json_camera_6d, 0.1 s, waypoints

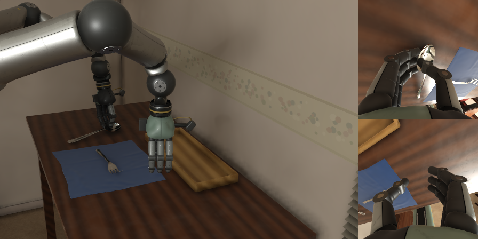R -56 121 1102, -4 93 36, 10 36 -93, 41, tips 0 -30 145, 23 29 146, 0 29 146, -23 29 146. L -287 19 1607, 12 97 19, 62 7 -78, 0, tips 0 5 143, 23 -4 145, 0 -8 147, -23 -3 146. Base. Camera 649, 4 -93 -37
{"right": {"position": [-0.056, 0.121, 1.102], "rotation": [0.995, 0.000, 0.103, 0.096, 0.364, -0.926], "gripper": 0.041, "thumb": [0.000, -0.030, 0.145], "index": [0.023, 0.029, 0.146], "middle": [0.000, 0.029, 0.146], "ring": [-0.023, 0.029, 0.146]}, "left": {"position": [-0.287, 0.019, 1.607], "rotation": [0.771, -0.214, 0.599, 0.624, 0.073, -0.778], "gripper": 0.000, "thumb": [0.000, 0.005, 0.143], "index": [0.023, -0.004, 0.145], "middle": [0.000, -0.008, 0.147], "ring": [-0.023, -0.003, 0.146]}, "base": [0.000, 0.000, 0.000]}

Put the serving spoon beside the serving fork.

{"right": {"position": [-0.056, 0.121, 1.101], "rotation": [0.995, 0.000, 0.100, 0.093, 0.365, -0.926], "gripper": 0.042, "thumb": [0.000, -0.030, 0.145], "index": [0.023, 0.029, 0.146], "middle": [0.000, 0.029, 0.146], "ring": [-0.023, 0.029, 0.146]}, "left": {"position": [-0.285, -0.007, 1.582], "rotation": [0.712, -0.239, 0.660, 0.689, 0.054, -0.723], "gripper": 0.000, "thumb": [0.000, -0.021, 0.126], "index": [0.023, 0.009, 0.138], "middle": [0.000, 0.012, 0.137], "ring": [-0.023, 0.013, 0.138]}, "base": [0.000, 0.000, 0.000]}
